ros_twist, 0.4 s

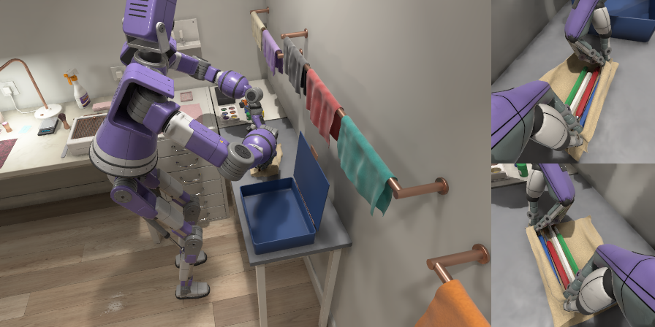R 409 -7 761, -48 0 -88, 68 63 -37, 0, tips 14 38 126, 21 49 125, 4 50 126, -13 47 121. L 408 153 758, -48 -1 -88, -63 70 34, 0, tips 15 -39 125, 22 -52 126, 4 -48 126, -12 -47 122. Base. Camera 232 -1137 1757, 8 75 -65, 99 -16 -6

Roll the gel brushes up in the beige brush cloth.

right_twist: {linear: {x: 0.014, y: 0.002, z: -0.013}, angular: {x: 0.03, y: 0.12, z: 0.02}}
right_gripper: {position: 0.000}
right_thumb: {thumb_x: 0.000, thumb_y: 0.000, thumb_z: 0.000}
right_index: {index_x: 0.000, index_y: 0.000, index_z: 0.000}
right_middle: {middle_x: 0.000, middle_y: 0.000, middle_z: 0.000}
right_ring: {ring_x: 0.000, ring_y: 0.000, ring_z: 0.000}
left_twist: {linear: {x: 0.009, y: -0.001, z: -0.006}, angular: {x: 0.00, y: 0.12, z: 0.00}}
left_gripper: {position: 0.000}
left_thumb: {thumb_x: 0.000, thumb_y: 0.000, thumb_z: 0.000}
left_index: {index_x: 0.000, index_y: 0.000, index_z: 0.000}
left_middle: {middle_x: 0.000, middle_y: 0.000, middle_z: 0.000}
left_ring: {ring_x: 0.000, ring_y: 0.000, ring_z: 0.000}
cmd_vel: {linear: {x: 0.000, y: 0.000}, angular: {z: 0.000}}
